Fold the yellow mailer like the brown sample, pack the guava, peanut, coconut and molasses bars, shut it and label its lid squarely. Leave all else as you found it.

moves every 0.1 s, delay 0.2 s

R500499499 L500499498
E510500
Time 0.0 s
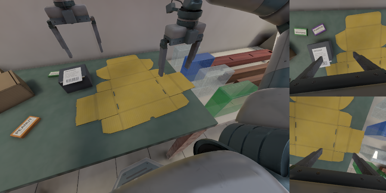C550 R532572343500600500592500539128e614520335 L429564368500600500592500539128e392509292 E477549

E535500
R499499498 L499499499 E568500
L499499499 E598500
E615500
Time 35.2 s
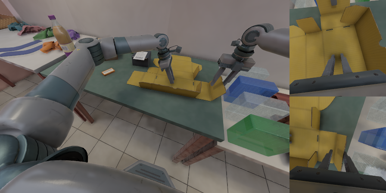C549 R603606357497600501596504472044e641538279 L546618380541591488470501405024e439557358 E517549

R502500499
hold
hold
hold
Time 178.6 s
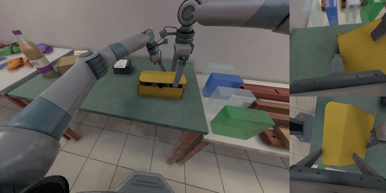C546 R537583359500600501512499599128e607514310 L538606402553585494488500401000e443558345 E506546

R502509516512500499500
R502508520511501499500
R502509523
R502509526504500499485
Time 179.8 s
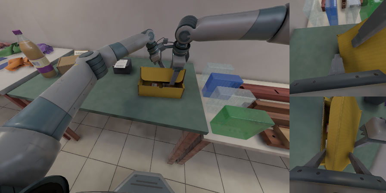C546 R539593376503595530511470595093e609517312 L538606402553585494488500401000e444558346 E506546

R500513494481500503500
R500510494479500503510
R499506493482500502500
R499505492484500502527
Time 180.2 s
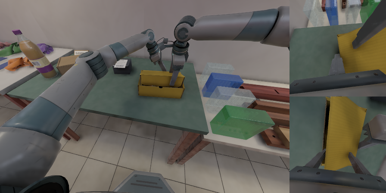C546 R539595374502599516512484598092e607519314 L538606402553585494488500401000e444558345 E506546

R499504490488500502500
R499503489492501501506
R499504488
R498502490498500500495
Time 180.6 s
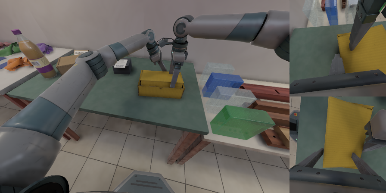C546 R539596372500600501512499599120e604523316 L538606402553585493488500401000e443558345 E506546

R498493491500500500500e501494497
R498481490502500500465
R498474485
R497476479501500500461
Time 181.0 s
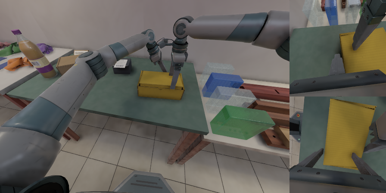C546 R538596368500600498512502599106e604523316 L538606402553585493488500401000e443558345 E506546

R497490476
R497503477500500500486
R498517482
R498524488 L498496500
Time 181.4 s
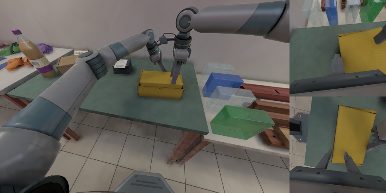C546 R538589362500600500512500599052e607517313 L538606402553585493488500401000e443558345 E506546

R499524493e501511504 L491479504
R499519497 L481459509500499500500
R499511498 L468444509499496501500
R499506499 L459442505498491502511
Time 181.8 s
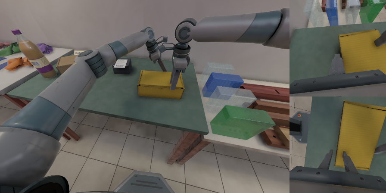C546 R537598357500600500512500599042e609520312 L537602403553585493488500401000e443557345 E506546

R499503499 L454458492496484505500e459473497
L453479480494478507500e446481494
R499500499 L451494470493473509509
R499494499 L445500462491467510500
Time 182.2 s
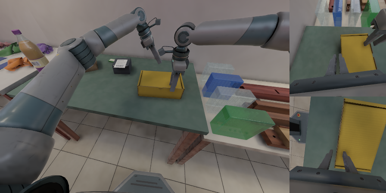C546 R537600358500600500512500599042e609521313 L522584403550587498502497400011e434546345 E506546

R499485499 L437501455489462512509
R499475499 L431501450488459513500e442478479
R500470498 L429501449488458514509
R501478498 L429501448488458514500
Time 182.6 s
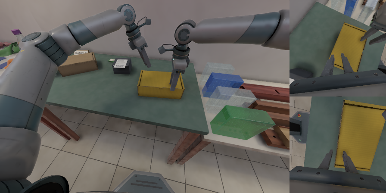C546 R537597357500600500512500599042e609521312 L501584390537593507544489411029e410540340 E506546

R501489499 L429502448488458514508
L432501449489459514500
R500499500 L437501452489462513504e468485477
L447500459490468511500
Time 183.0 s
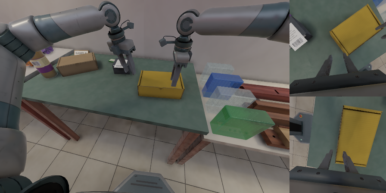C546 R537590358500600500512500599042e609517312 L476585372516598508585491448046e391532331 E506546

L459500467492475509500
L476499480495485506500
L490499490
L498499497499498501500
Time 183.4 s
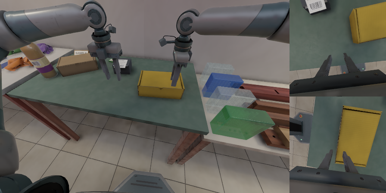C546 R537590358500600500512500599042e609517312 L457585358502600502599499485050e380528323 E506546

hold
hold
hold
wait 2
R501499499 L501499499
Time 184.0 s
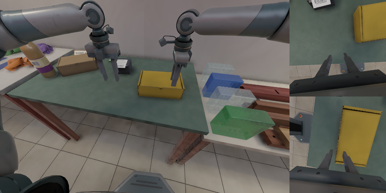C546 R537590358500600500512500599042e609517312 L456585357500600500599500488050e379527322 E506546

hold
L501499499
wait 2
R506497505499512501495 L497496516507514506500
R511496511498525502491e503499498 L494494533515528513497
R516496515498533503500e504499497 L494493545520538517500
R517496516498535504496e505499497 L495494548521540518500
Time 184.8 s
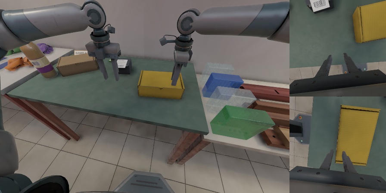C546 R539590359499600499520501598033e609517312 L455585361497600505598504479050e380527322 E506546

R517496516498536503500e505501497 L495495548522540518500
R515495516497536503495e504501498 L495496548522540518500e498501499
R515496516497535503500e503501498 L496497547522541518500e492505496
R515495517498535504496e504501498 L497498548522541518500e486510494
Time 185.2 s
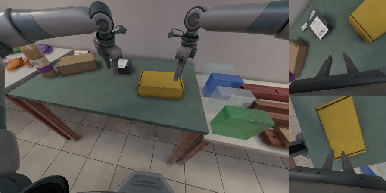C546 R544589365494600498561506579024e611517310 L453583378486592535572534440047e383525324 E506546

R515495517498535503500e504501498 L498500547523540518500e481516492
R515495517498535503496e503500499 L499503545525538518500e478520489
R514496516498533503500e502500499 L500511540528530516500e479524491
R514496515498530503496e502500499 L501520533530523512500e481535494
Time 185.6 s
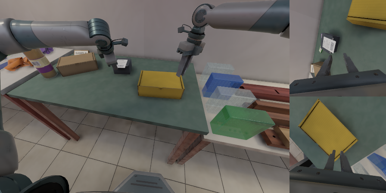C546 R549588371489599498586511549020e613516308 L452583394490578562533561428047e379528322 E506546

R514496514498530503500e501500499 L502526523530515508500e485544499
R515496515498531503500e501500499 L502528514528508503500
R511497512498525502500 L502522506521504500500
R506497507 L502512501
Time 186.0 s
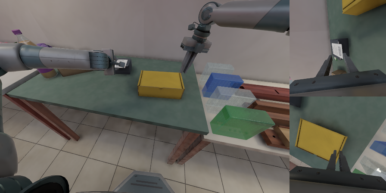C546 R555586377484599500599516506012e614516307 L452590408503547588498588453047e372539320 E506546

hold
R501499499501501500500
hold
hold
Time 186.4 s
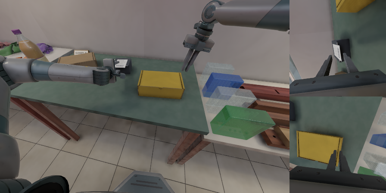C546 R557585380483599502598517489012e614515307 L453595409505534594498594466047e371549320 E506546

L500500500
L500504505
L501508512500500500493
L501509518
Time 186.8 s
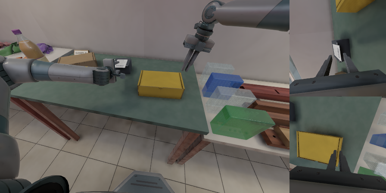C546 R557585380483599502598517488012e615515307 L453595409505534594498594466047e371549320 E506546

L502507520500500500484
L501503515
L501501508
L500499503
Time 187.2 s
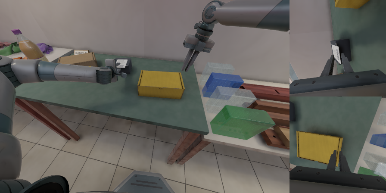C546 R557585380483599502598517488012e615515307 L453598416505535594498594465029e373551322 E506546

hold
hold
L500499499500500500471
hold
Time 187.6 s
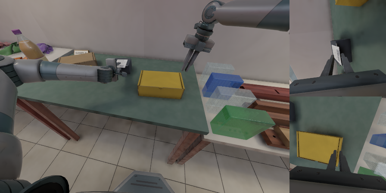C546 R557585380483599502598517488012e615515307 L453599418505535594498594465029e374551323 E506546

hold
L500500498500500500500
hold
L500497497
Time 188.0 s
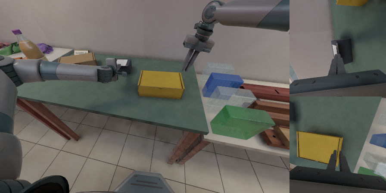C546 R557585380483599502598517488012e615515307 L453598418505534594498594466000e374551323 E506546

L500491495
L500481493e499486498
L500472491
L500465490
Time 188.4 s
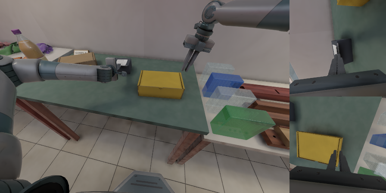C546 R557586380483599502598517488012e615515306 L453596417505534594498594466000e374551322 E506546

L500461490
L500461491
L500465492e498480495
L500477494
